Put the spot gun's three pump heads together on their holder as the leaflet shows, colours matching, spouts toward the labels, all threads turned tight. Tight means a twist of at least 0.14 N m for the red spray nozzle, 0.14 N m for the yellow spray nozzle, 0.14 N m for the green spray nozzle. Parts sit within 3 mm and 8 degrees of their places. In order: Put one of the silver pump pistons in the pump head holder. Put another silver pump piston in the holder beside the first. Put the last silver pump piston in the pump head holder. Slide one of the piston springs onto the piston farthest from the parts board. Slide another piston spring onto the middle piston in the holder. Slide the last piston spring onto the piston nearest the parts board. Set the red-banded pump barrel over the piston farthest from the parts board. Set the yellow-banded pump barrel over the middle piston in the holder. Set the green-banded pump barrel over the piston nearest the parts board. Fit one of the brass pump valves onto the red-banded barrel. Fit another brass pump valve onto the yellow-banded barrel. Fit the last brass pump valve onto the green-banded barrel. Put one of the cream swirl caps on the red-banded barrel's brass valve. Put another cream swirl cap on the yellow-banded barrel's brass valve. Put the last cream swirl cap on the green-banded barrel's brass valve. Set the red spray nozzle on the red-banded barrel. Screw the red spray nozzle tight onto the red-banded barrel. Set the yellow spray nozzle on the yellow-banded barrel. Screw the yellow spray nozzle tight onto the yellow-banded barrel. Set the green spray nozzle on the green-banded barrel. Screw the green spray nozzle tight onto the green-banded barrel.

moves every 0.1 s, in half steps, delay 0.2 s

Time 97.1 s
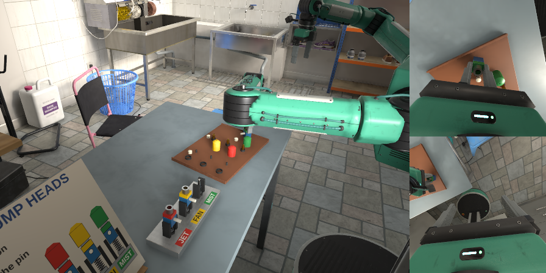C530 R606585565500600500566500575110e692547594 L549652525499600499534500406025e530583436

L484426460500482500500
L471440437500460500500
L461460418500440500500
L454476407500434500500e488488411
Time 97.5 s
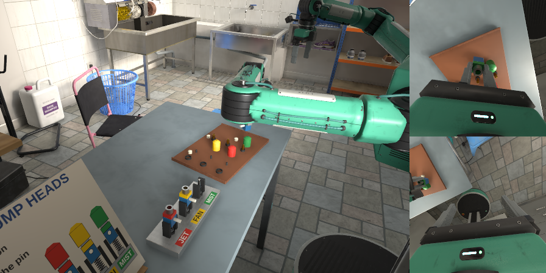C530 R606585566500600500566500575110e692547594 L546639519499600500544501410025e528578430

L454482405498436500500e492484404
L453486403498434500500
L456486405498436500500
L454484405500436500500
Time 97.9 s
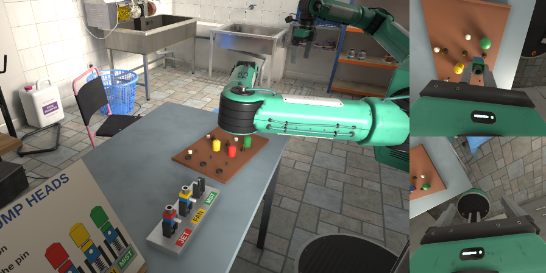C530 R606585565500600500566500575110e692548594 L536634498498600500582501443025e525574410

L454486405500436500500
L455486403498436500500e517498413
L456484405498436500500e521492416
L456484407500436500500e526494417
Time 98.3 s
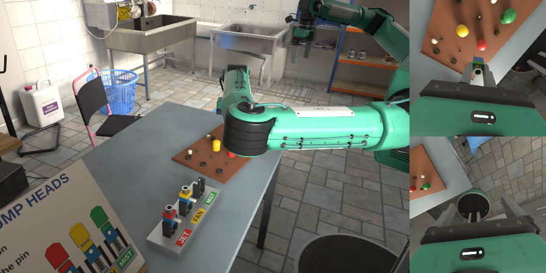C530 R606585565500600500566500575110e692547594 L524630474498600500600502496025e528574382

L454486405500436500500
L454484405500436500500
L456486407500438500500
L456484407498438500500
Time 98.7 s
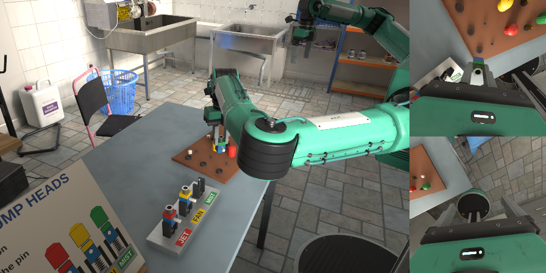C530 R606585565500600500566500575110e692547594 L515628456499600500592501539025e533574367

L454484407498436500500
L457488413500438500500
L463496422500444500500
L475514446498462500500
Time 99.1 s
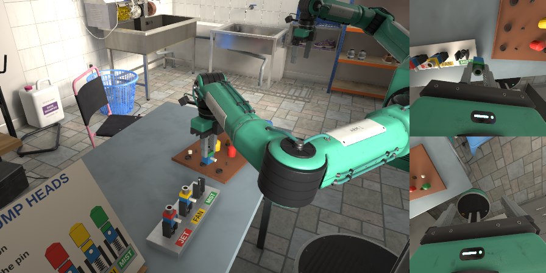C530 R606585565500600500566500575110e692547594 L505625435499600500563501578025e541575352

L488532472498482500500
L496530491
L502520498
hold
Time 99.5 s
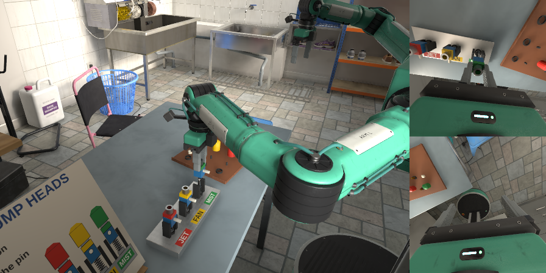C530 R606585565500600500566500575110e692547594 L500630424499600499542501591025e546577345

L504500499
hold
hold
hold
hold
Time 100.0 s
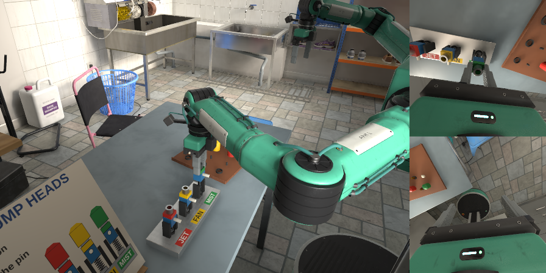C530 R606585565500600500566500575110e692547594 L500632424499600499542501591025e546577345

L505496503
hold
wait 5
L502502502
L503508504
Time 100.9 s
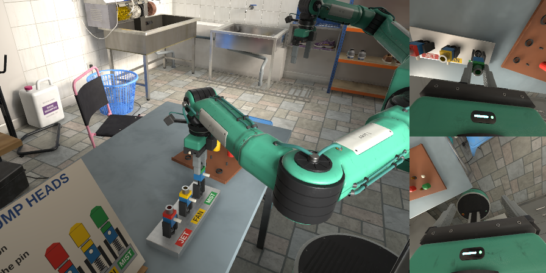C530 R606585565500600500566500575110e692547594 L500632424499600499542501591025e546577345

L503512504
L502514502
L502516500
L504518499
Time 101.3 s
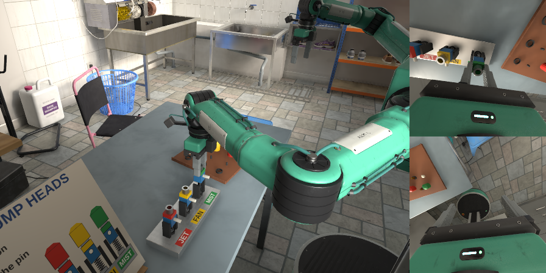C530 R606585565500600500566500575110e692547594 L500634425499600499542502591025e546577345

L502516500
L502512500
L502506500
L502502502
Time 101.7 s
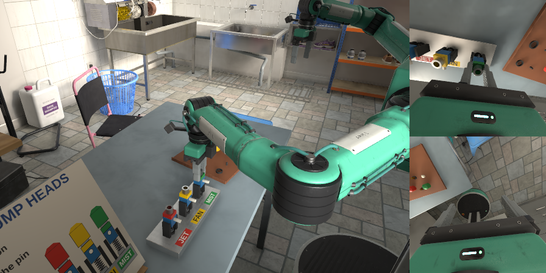C530 R606585565500600500566500575110e692547594 L500639425499600499543501590025e546578345

hold
hold
L504500499500500500511
hold
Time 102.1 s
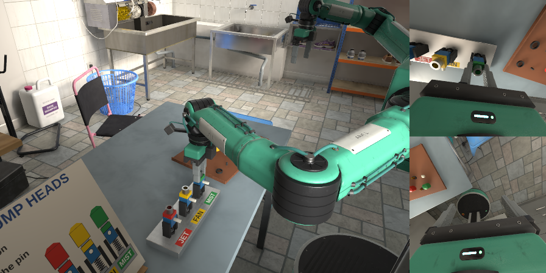C530 R606585565500600500566500575110e692547594 L500640425499600499543502590025e546578345

L502498500
hold
hold
hold
L502482500e498492500
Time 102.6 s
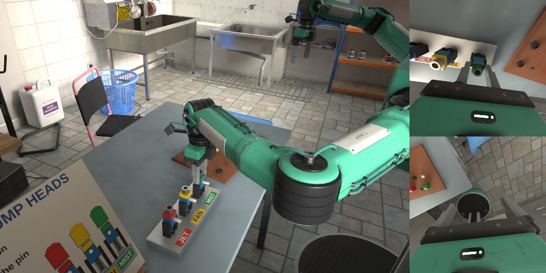C530 R606585565500600500566500575110e692547594 L500640425499600499543502590036e546578345

L504462501e496490503
L507442507e497490507
L514434518e493490516
L531456549
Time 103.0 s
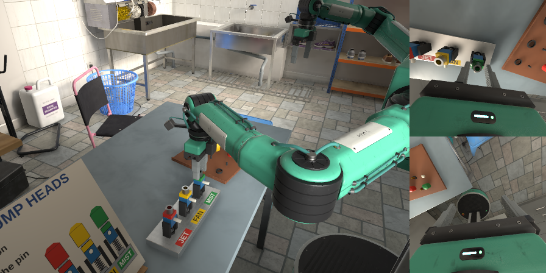C530 R606585565500600500566499575110e692547594 L501634425499600499542502591036e546577345

L546488576498500500487
L553506589
L553514589
L555516589e464492565
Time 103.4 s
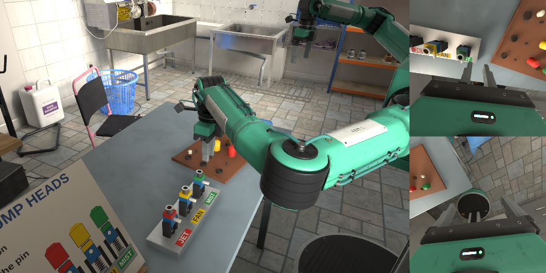C530 R606585565500600500566500575110e692547594 L509628440499600498542502591023e540575354

L555514587
L555514587
L555516587
L553516589
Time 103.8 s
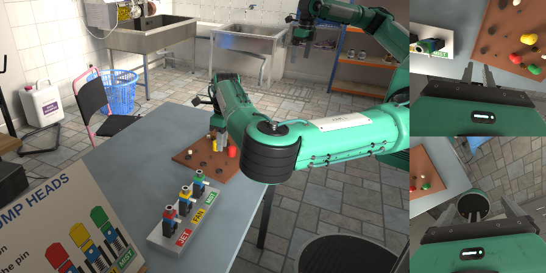C530 R606585565500600500566499575110e692547594 L519631458499600498542502591023e534574365

L553516589
L553514587e480498590
L552516585
L549518580
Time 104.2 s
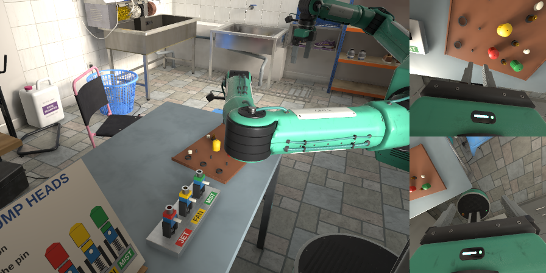C530 R606585565500600500566499575110e692547594 L530635478499600499542502591023e528576384

L543524569
L527532543
L514538520
L506532507
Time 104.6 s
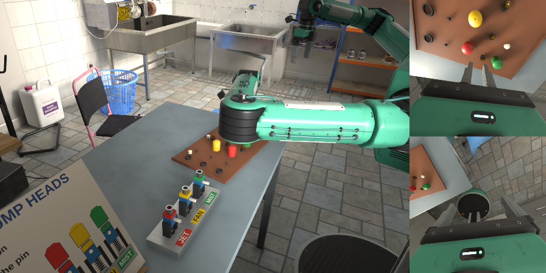C530 R606585565500600500566500575110e692548594 L540641494498600499543502590023e525577403

L502520500
L502508498
hold
hold
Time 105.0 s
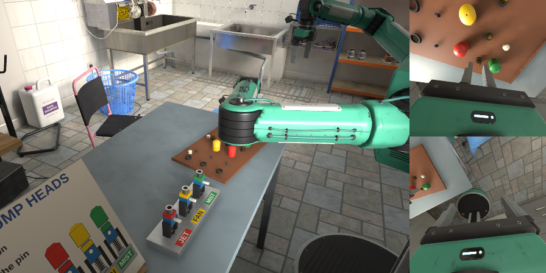C530 R606585565500600500566500575110e692548594 L541647496499600499543502590023e525580407

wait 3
L500498498
hold
hold
L502498498
hold
L502500500
L506508499
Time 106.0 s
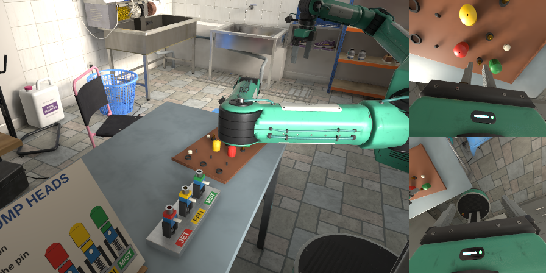C530 R606585565500600500566500575110e692548594 L540647496499600499543501590023e525580406

L508518500
L508526500
L506530501e502510508
L504522499e501508504
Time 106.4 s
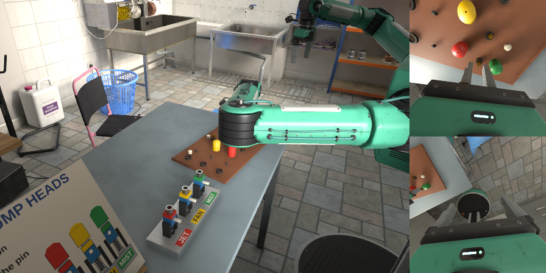C530 R606585565500600500566500575110e692548594 L541650496498600499543502590023e525582407

L504514499e500508502
L502508500e498506502
Le499496504
hold
